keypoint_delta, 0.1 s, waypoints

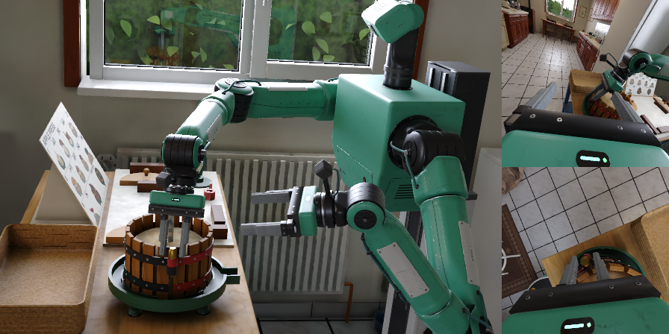R -118 630 1283, -3 93 -37, -99 1 10, 30. L 40 489 1175, -96 20 17, 15 -13 98, 110. Base. Camera 801, 2 32 95, 100 -7 0

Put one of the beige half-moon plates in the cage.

R501463508497500502497499502 L500500500500500501499499501 B500500500
